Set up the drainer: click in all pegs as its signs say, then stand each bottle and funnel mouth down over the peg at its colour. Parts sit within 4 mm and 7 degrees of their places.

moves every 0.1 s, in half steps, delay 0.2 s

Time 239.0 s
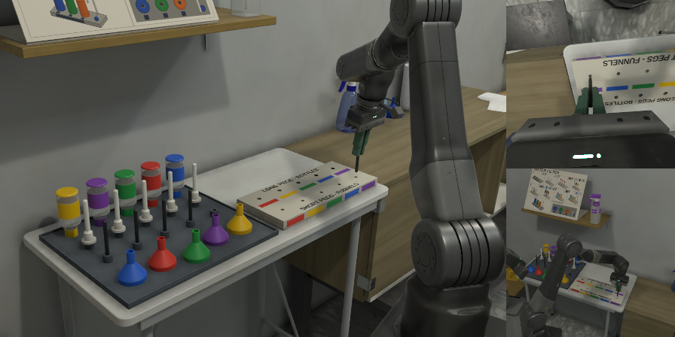C523 R568637605490599510428500431007e573531518

R497510495
R499510497
R502514501
R500518500
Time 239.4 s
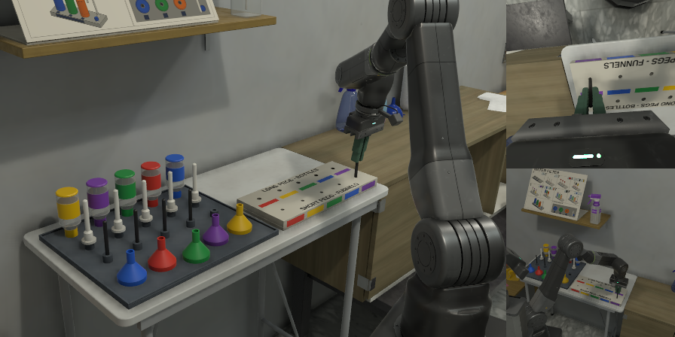C523 R568640604491599511428501431007e573532520

R501518498
R499512497
hold
hold
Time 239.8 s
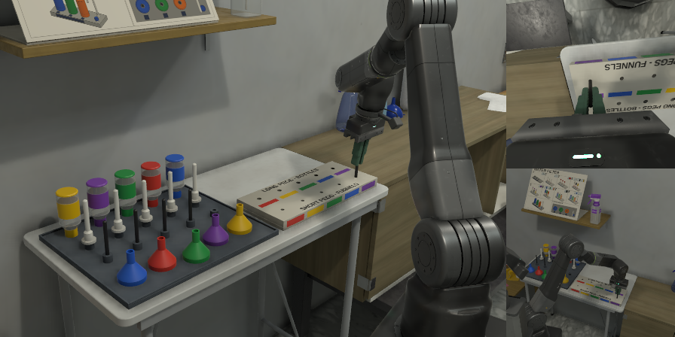C523 R568643604490599510428500431007e573533521

hold
R498510499
R498514499
R498514499
hold
